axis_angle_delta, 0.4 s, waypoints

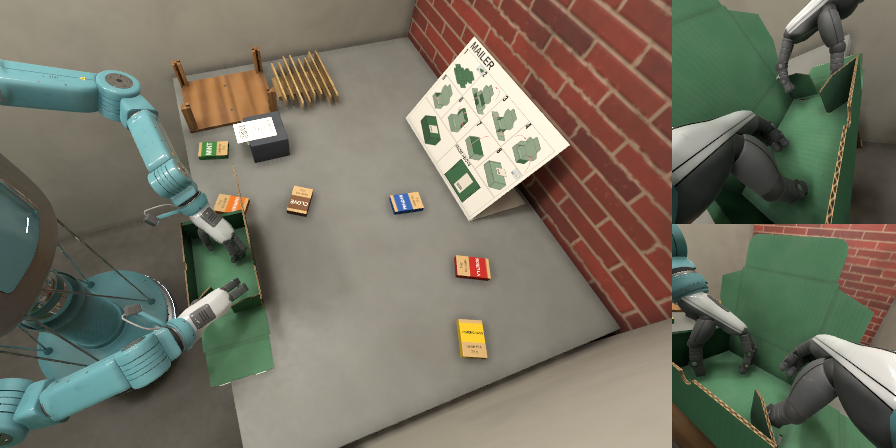R 568 -122 839, 5 56 -83, 90 33 28, 58, tips 15 9 125, 21 82 126, 4 82 125. L 553 0 798, -5 -16 -99, -87 49 -3, 57, tips 15 -11 124, 21 -82 125, 4 -84 125. Base. Camera 757 -407 1617, 10 49 -87, 99 -11 5

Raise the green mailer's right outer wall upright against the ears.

right position: 0.6 -1.7 0.8; rotation: 0.20 -0.97 -0.14 17.1; gripper: 5.7; thumb: 0.0 0.1 0.0; index: 0.0 0.0 0.0; middle: 0.0 0.0 0.0
left position: -0.2 0.1 -1.3; rotation: 0.34 0.93 -0.13 2.0; gripper: 6.3; thumb: 0.0 0.0 0.1; index: 0.0 0.0 0.0; middle: -0.1 -1.1 0.3
base: 0.0 0.0 0.0
